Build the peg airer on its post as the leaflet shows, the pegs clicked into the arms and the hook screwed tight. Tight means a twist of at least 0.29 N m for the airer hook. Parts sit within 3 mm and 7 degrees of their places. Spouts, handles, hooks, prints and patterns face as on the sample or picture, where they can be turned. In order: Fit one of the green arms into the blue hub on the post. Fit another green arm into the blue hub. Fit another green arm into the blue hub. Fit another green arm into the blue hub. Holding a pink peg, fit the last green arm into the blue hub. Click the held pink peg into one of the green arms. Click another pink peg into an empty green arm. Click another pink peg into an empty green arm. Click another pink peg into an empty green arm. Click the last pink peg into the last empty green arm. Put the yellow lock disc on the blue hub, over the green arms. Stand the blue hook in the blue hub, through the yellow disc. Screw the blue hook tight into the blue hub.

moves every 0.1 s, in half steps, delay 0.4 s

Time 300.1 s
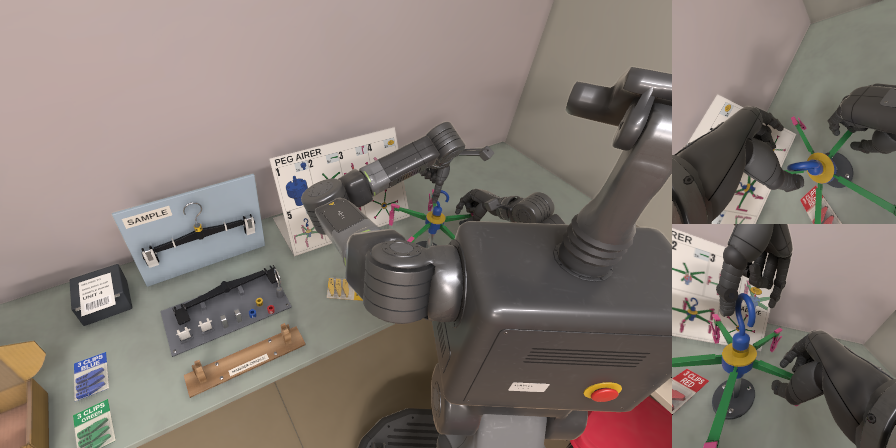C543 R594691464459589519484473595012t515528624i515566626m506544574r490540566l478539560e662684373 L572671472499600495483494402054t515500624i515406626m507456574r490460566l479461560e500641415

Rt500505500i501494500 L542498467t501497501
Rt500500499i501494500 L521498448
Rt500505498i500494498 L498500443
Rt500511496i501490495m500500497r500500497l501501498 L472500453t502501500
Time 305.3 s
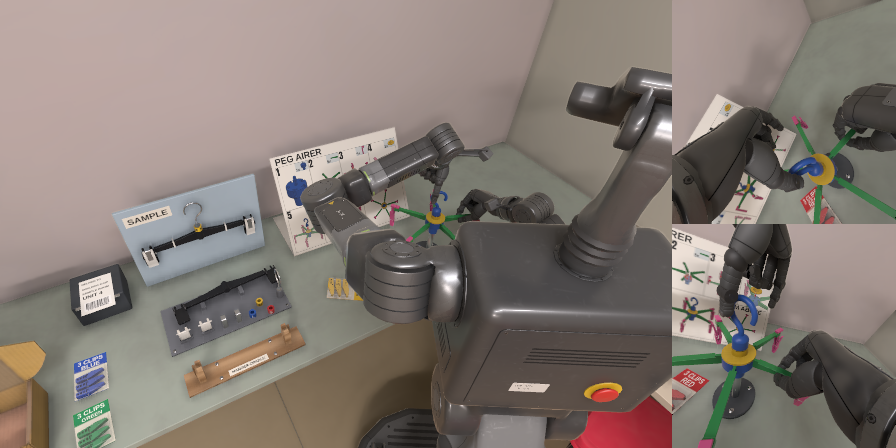C543 R594691464459589518484473595000t517539624i517555625m507545563r490543556l478542551e662684373 L572671472499600495483495402055t515501624i515406626m507456574r490460566l479461560e500640415

L544496479t502497500
L530498464t503497500
L512498456t504498501
L499498462t505501501
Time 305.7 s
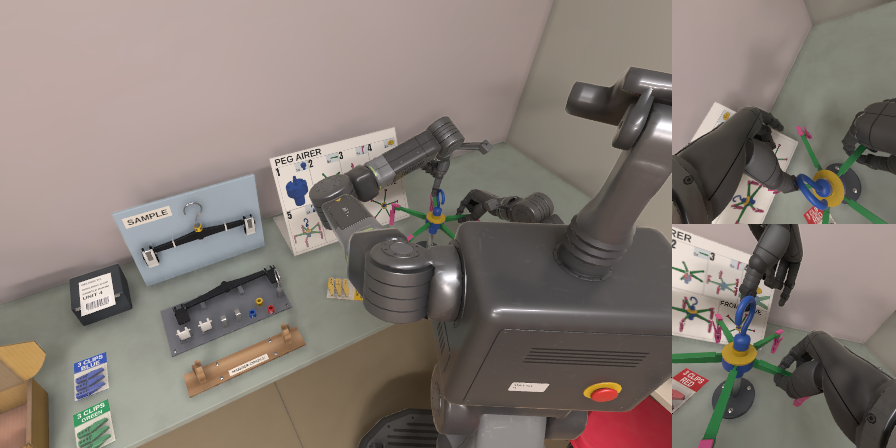C543 R594691464459589518484473595000t516539624i517555625m507545563r490543556l478542551e662684373 L576671479500600495483495402056t511502624i515406626m507456574r490460566l479461560e505639418

L495498476
Lt503504500
Lt501504499
hold
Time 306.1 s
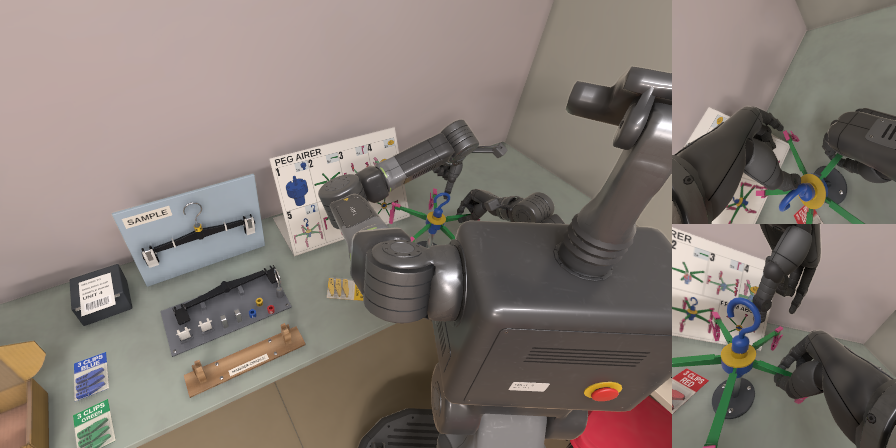C543 R594691464459589518484473595000t516539624i517554625m507545563r490543556l478542551e662684373 L582671475500600495483495402051t512498624i515406626m507456574r490460566l479461560e508640418

L499498497t500504499
Lt499504499
hold
hold
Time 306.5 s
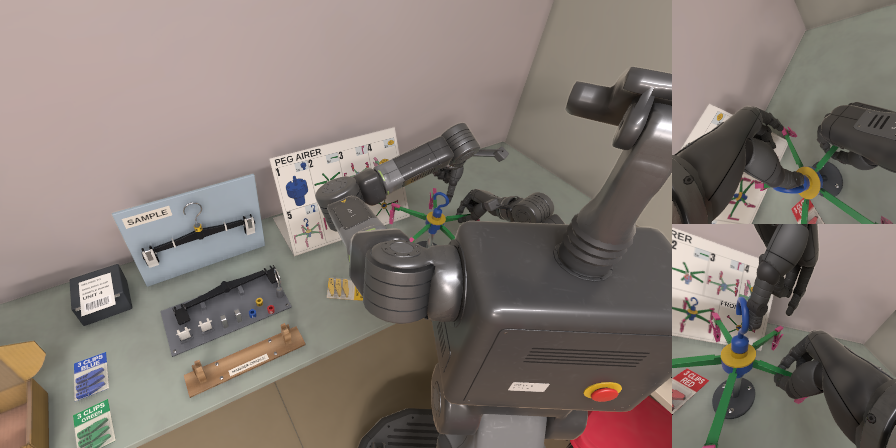C543 R594691464459589518484473595000t516539624i517554625m507545563r490543556l478542551e662684373 L582671471500600495483495402052t517498625i515406626m507456574r490460566l479461560e507641418

L499498497t499503500
Lt498503500
Lt498503500
hold
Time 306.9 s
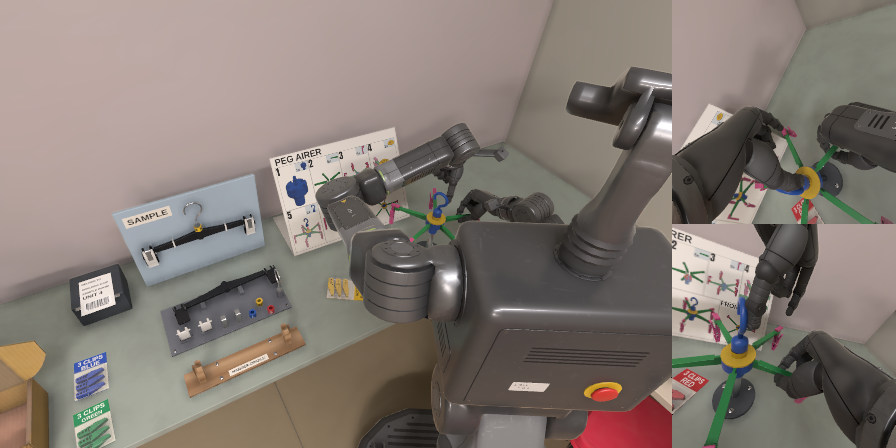C543 R594691464459589518484473595000t516539624i517554625m507545563r490543556l478542551e662684373 L582671471500600495483495402054t517500624i515406626m507456574r490460566l479461560e507641418

hold
hold
hold
L497498494
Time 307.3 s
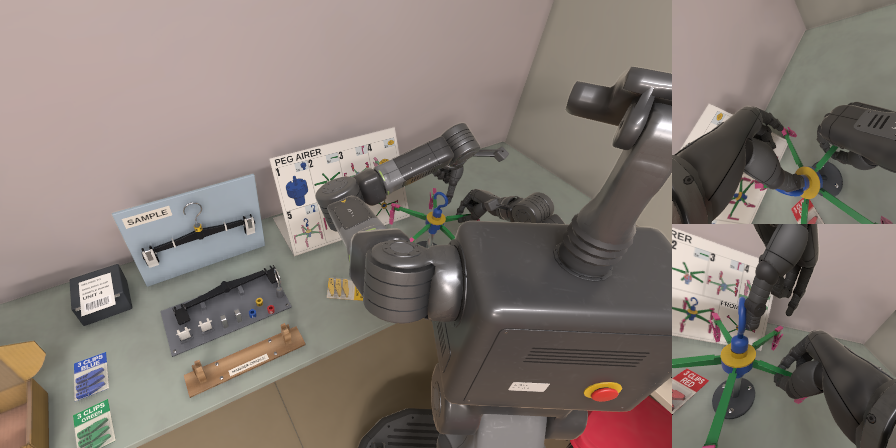C543 R594691464459589518484473595000t516539624i517554625m507545563r490543556l478542551e662684373 L582671471500600495483495402055t516501624i515406626m507456574r490460566l479461560e507641418

L492498491
L489498487t499501500
L489498487499500502500
L491498488t499501499
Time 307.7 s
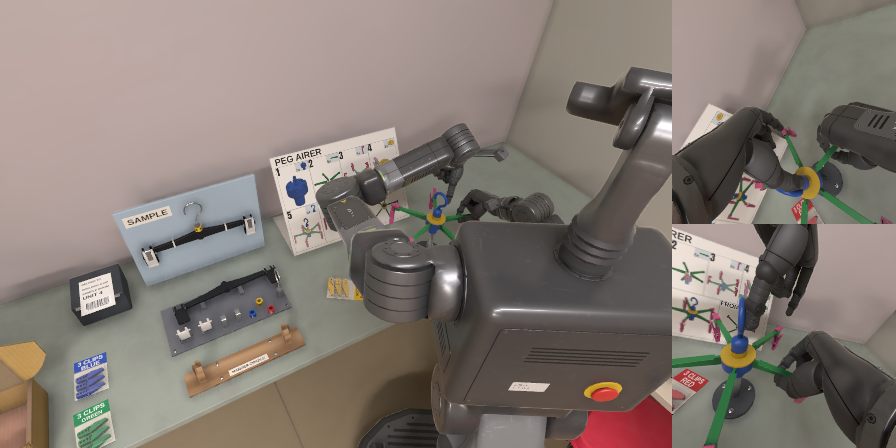C543 R594691464459589518484473595000t516539624i517554625m507545563r490543556l478542551e662684373 L582671471500600495483495402055t515502624i515406626m507456574r490460566l479461560e507641418

L489498491
L488498493
L487496495e485494498
L487496495t498503500
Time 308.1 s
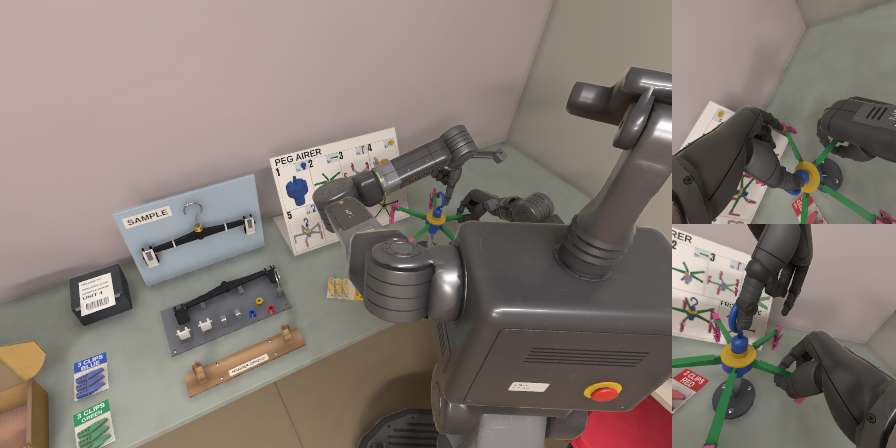C543 R594691464459589518484473595000t516539624i517554625m507545563r490543556l478542551e662684373 L580671469499600495483495402054t515501625i515406626m507456574r490460566l479461560e506641417

L486496496
L486498496
L487498499
L486498501
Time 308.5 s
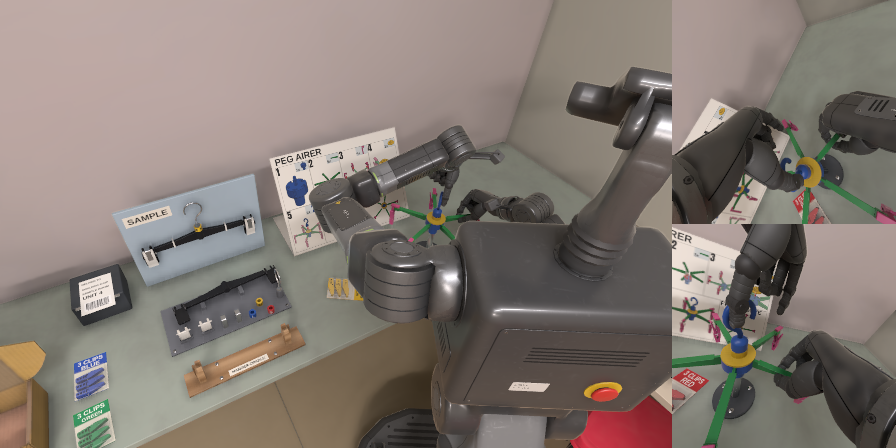C543 R594691464459589518484473595000t517539624i517554625m507545563r490543556l478542551e662684373 L578671468499600495483495402053t516500624i515406626m507456574r490460566l479461560e504641416

L487498502t497502499
L488498505
L490498506
L489498507
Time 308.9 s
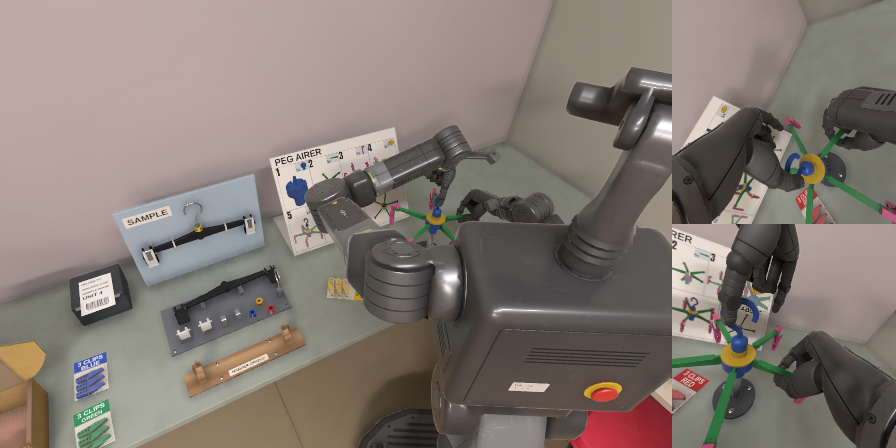C543 R594691464459589518484473595000t517539624i517554625m507545563r490543556l478542551e662684373 L576671468499600495483494402055t516501624i515406626m507456574r490460566l479461560e502641416

L489498507t497500500
L491498508
L494498510t497499500
L496496511t497498500
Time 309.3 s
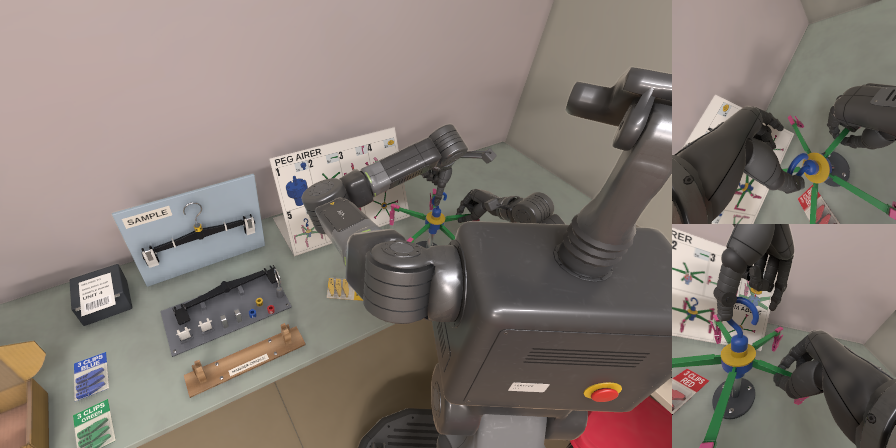C543 R594691464459589518484473595000t517539624i517554625m507545563r490543556l478542551e662684373 L574671469499600495483494402056t516502624i515406626m507456574r490460566l479461560e500641415

L496496511
L496498511
L498498511t497497501
L502498513
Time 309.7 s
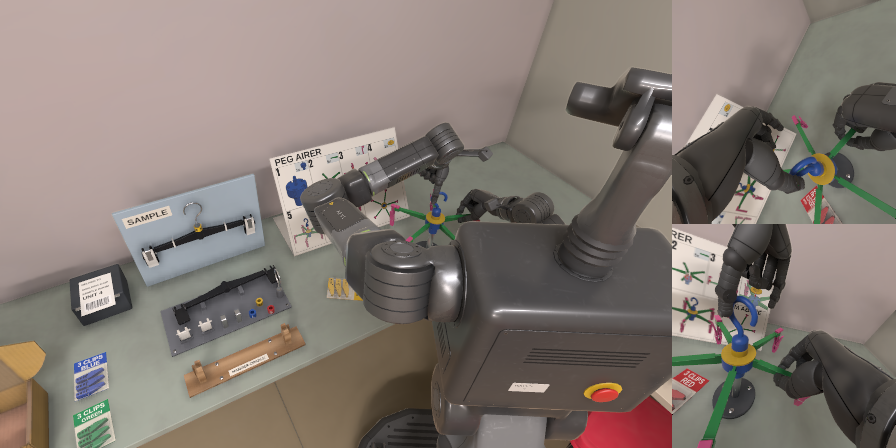C543 R594691464459589518484473595000t517539624i517554625m507545563r490543556l478542551e662684373 L572671471499600494483494402057t515503624i515406626m507456574r490460566l479461560e500641415

L503498511t497496501
L505498512
L507498508t498495500
L509498508t498494500
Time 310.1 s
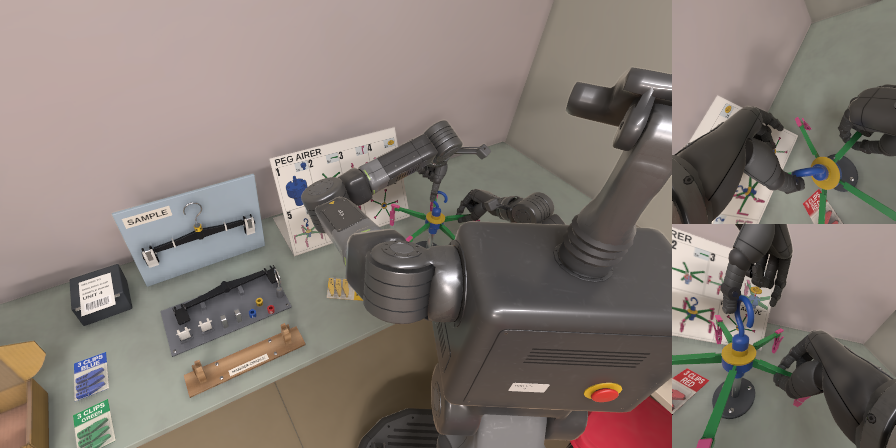C543 R594691464459589518484473595000t517539624i517554625m507545563r490543556l478542551e662684373 L572671474499600495483494402057t515503624i515406626m507456574r490460566l479461560e500640416

L509498508
L509498508t500493501
L512496507
L513496505t502492501
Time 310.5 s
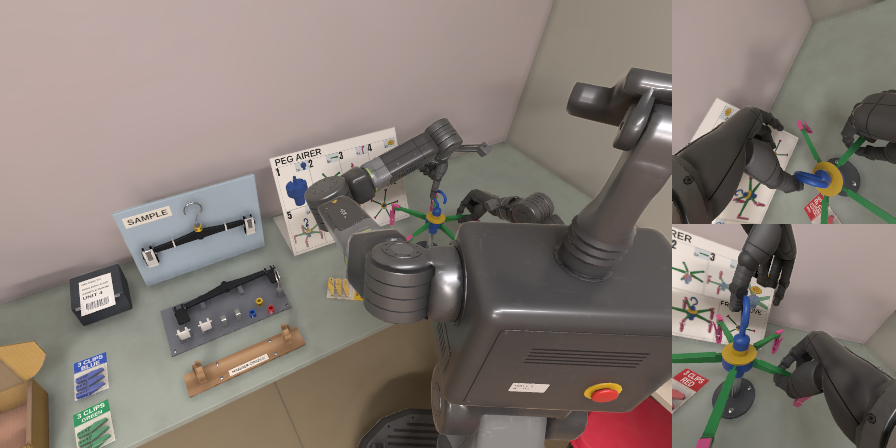C543 R594691464459589518484473595000t517538624i517554625m507545563r490543556l478542551e662684373 L573671476499600494483494402057t513503624i515406626m507456574r490460566l479461560e502640416

L514496504
L515496502t503491501
L517496503t504491502
L518496501t506490502
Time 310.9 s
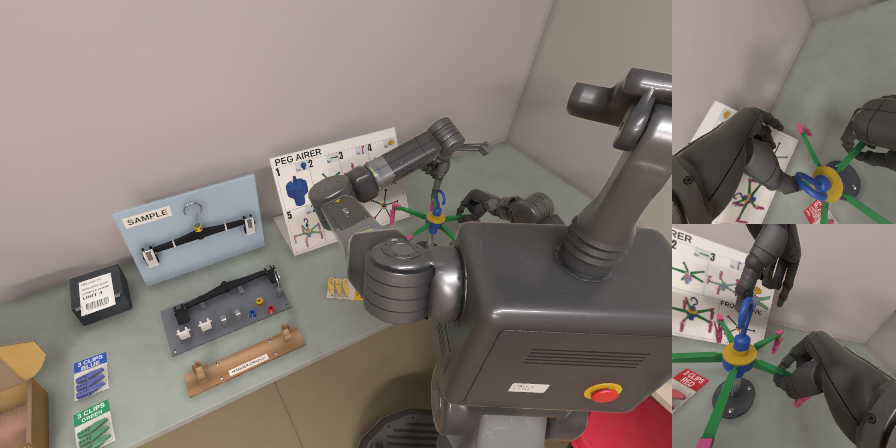C543 R594691464459589518484473595000t516538624i517554625m507545563r490543556l478542551e662684373 L575671477499600494483494402057t512503624i515406626m507456574r490460566l479461560e504640417

R501498498500500500500 L498498499500500500500
L495498497t509488502
Lt510489502
hold
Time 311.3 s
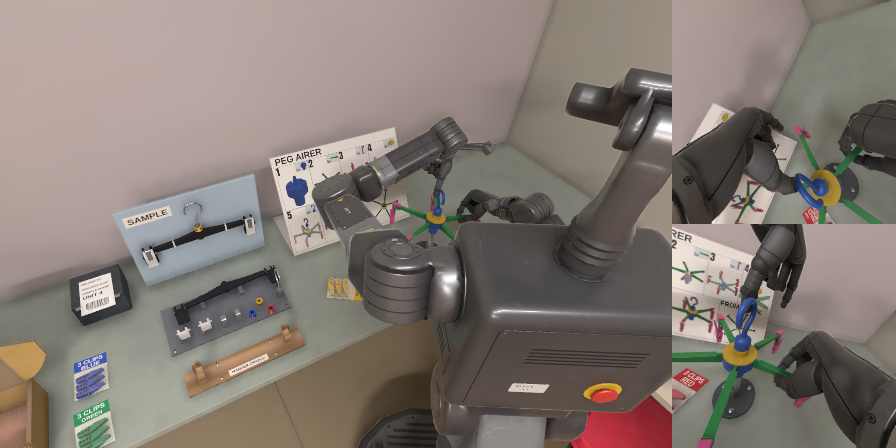C543 R594691464459589518484473595000t516538624i517554625m507545563r490543556l478542551e662684373 L576671478499600494483494402058t510504623i515406626m507456574r490460566l479461560e506640418

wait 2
L492494491501498498500t503497501i500503500
L481488484503496499500t501500500i500509500
L481478484t500501500i500511500
L492468491t499503499i500510499
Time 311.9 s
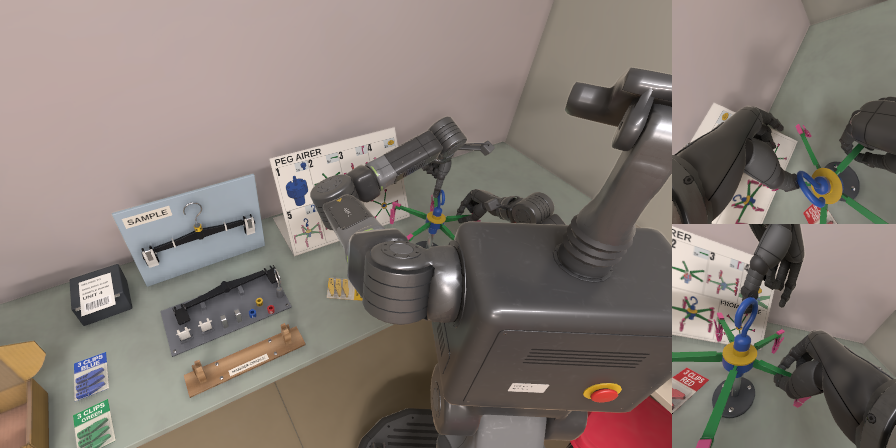C543 R594691464459589518484474595000t516538624i517554625m507545563r490543556l478542551e662684374 L575671478498600494482494402054t514500624i515406626m507456574r490460566l479461560e505640417

L499456495505500499500i499511500
L501454491511498497500i500512500
L505468468508484498500i500512500
L510486443503468499500t500494501i501503500
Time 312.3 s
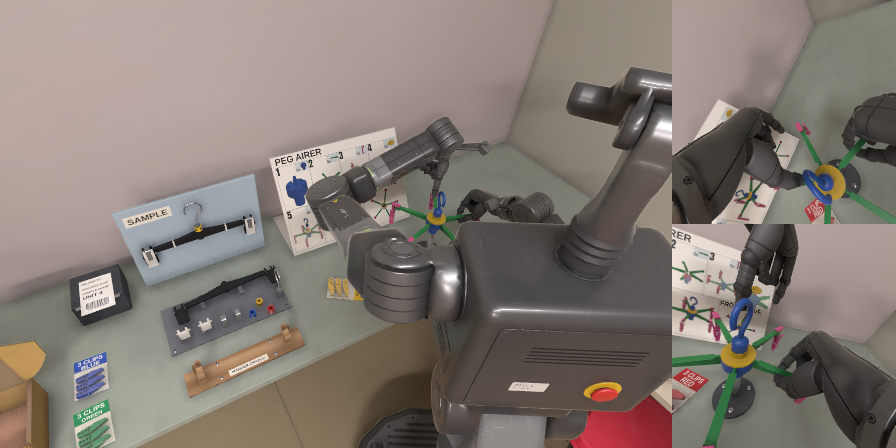C543 R594691464459589518484474595000t516538624i517554625m507545563r490543556l478542551e662684374 L573670476499600495483495402050t516499625i515412626m507456574r490460566l479461560e502640417

L517498427500460500500t501478500i502514496m500500498r500500498l500500498
L516500428500454500500t500494500i500504500m499500500r499500500l501500500e535508507
L513500450500434500500t499495499r500500501e547480518
L506498478499412502500t499496500m500500501l500500501e564442530
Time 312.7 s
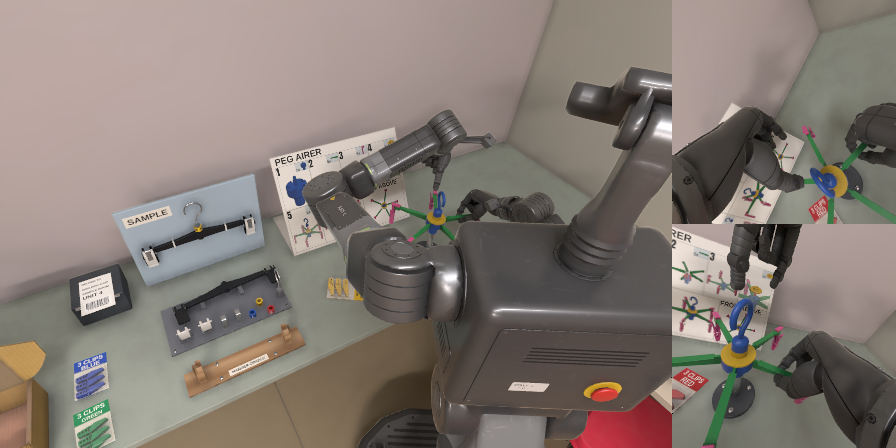C543 R594691464459589518484474595000t516538624i517554625m507545563r490543556l478542551e662684373 L573662474500600500487500401044t515501624i515428626m507456574r490460566l479461560e501638417

L503498495497398501500t499488500i499500500e567394536
L500496500499392502500t500487500e568364530
L497496501502392501500t500489500i500502500e575364518
Re500498500 L497494501502390501500t502484496i503517495m500500499r500500498l500500499e582386506
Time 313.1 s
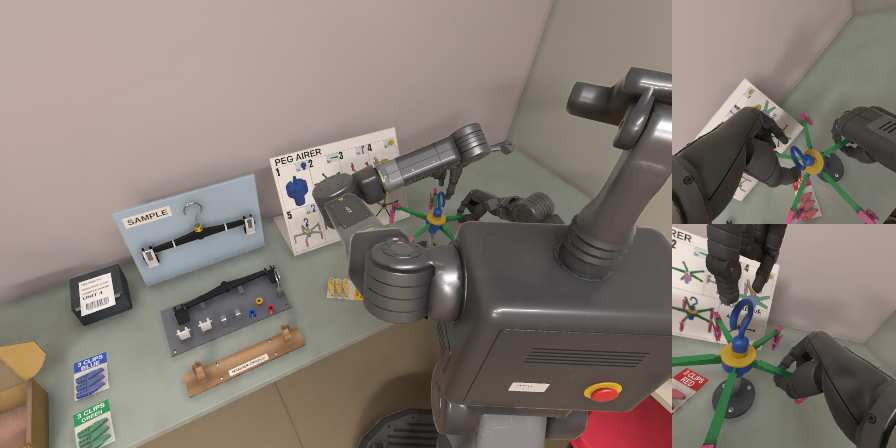C543 R594691464459589518484474595000t516538624i517554625m507545563r490543556l478542551e662684373 L576662462501600500513500401028t516489625i516436624m506457573r490460565l479461559e507638418

L498496499500392500500t500499500i500500501m500500501r499500500l501500500e584418495
L499496497499400497500t500499500i500499500e574444492
L500496496499434497500i498491502m500500501r500500501e548468493
L499496497500470500500e522482494
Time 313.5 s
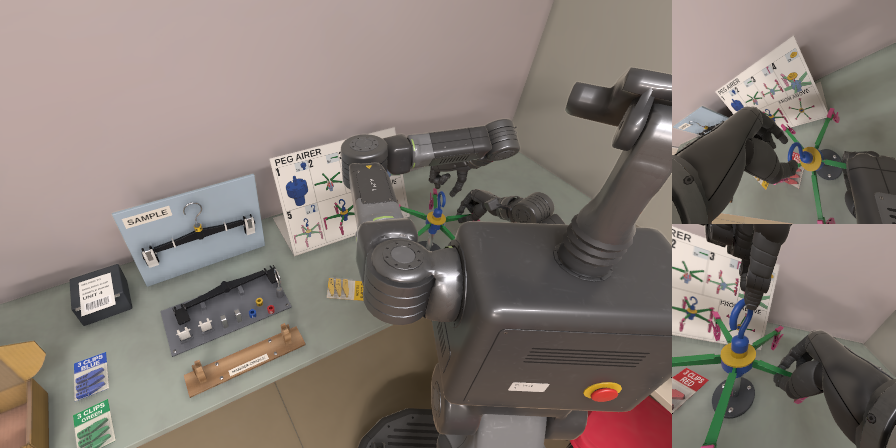C543 R594691464459589518484474595000t516538624i517554625m507545563r490543556l478542551e662684373 L576663461500600500572500431018t515479625i515434625m506457574r490460566l478461560e520616424

hold
L498498496500500500500
hold
hold
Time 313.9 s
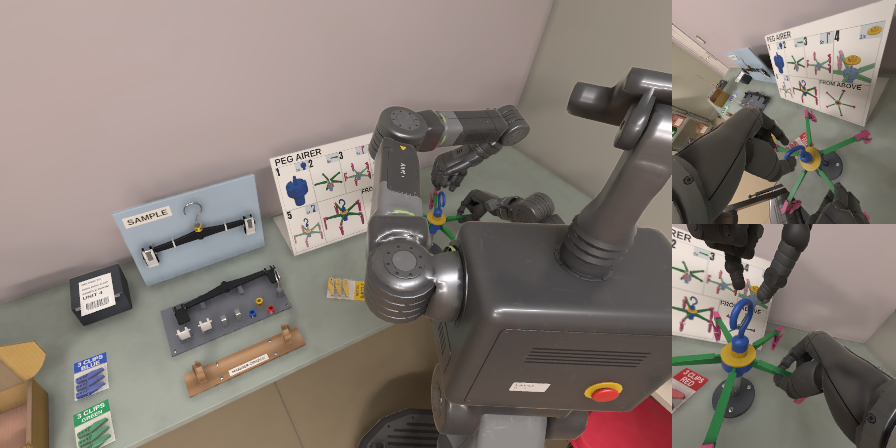C543 R594691464459589518484474595000t517538624i518554625m507545563r490543556l478542551e662684373 L576662461500600501600500497011t515473624i516437625m506456575r490460566l479461560e534603423

hold
L498512496500508500500e498494499
L499526495500514500500e494496499
L499536495500512500500e497506501
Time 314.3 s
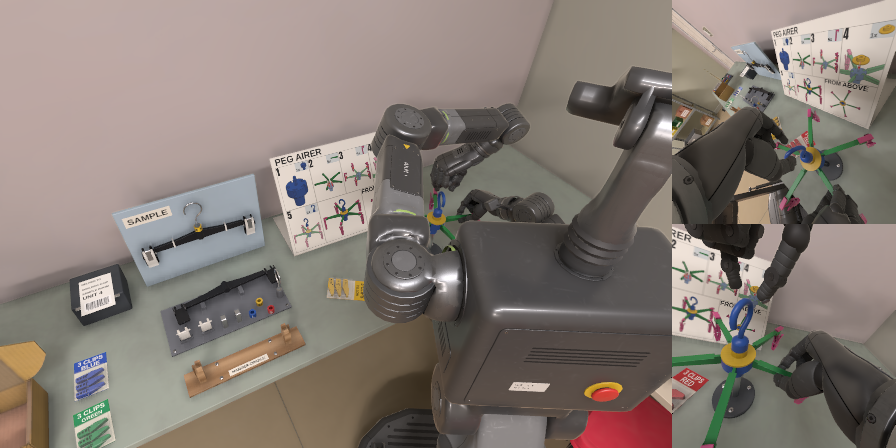C543 R594691464459589518484474595000t517538624i518554625m507545563r490543556l478542551e662684373 L576662461500600501600500500012t515472624i515435625m507456575r490460566l479461560e535602423

L498534496500512500500
L498524499500544500500
L498508499500582500500
L499498497500606500500e435464497
